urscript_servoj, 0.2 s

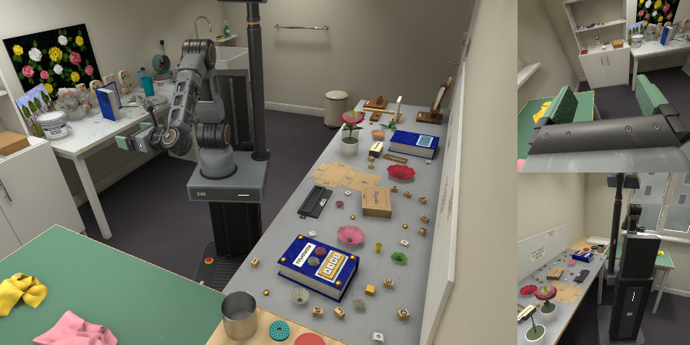R joints 4 0 130 -75 101 -50, 307 -198 1219, -38 -92 -7, -92 38 2, 94. Torso joints 541. Base. Camera 1257 347 1677, -84 -13 -53, -12 99 -5
servoj([0.0764, -0.0014, 2.2605, -1.3110, 1.7685, -0.8657])
rq_move(0)
set_torso([0.541])
set_base([0.000, 0.000, 0.0000])

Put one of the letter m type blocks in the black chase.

servoj([0.0718, 0.0019, 2.2588, -1.3082, 1.7713, -0.8639])
set_base([0.001, 0.000, 0.0020])
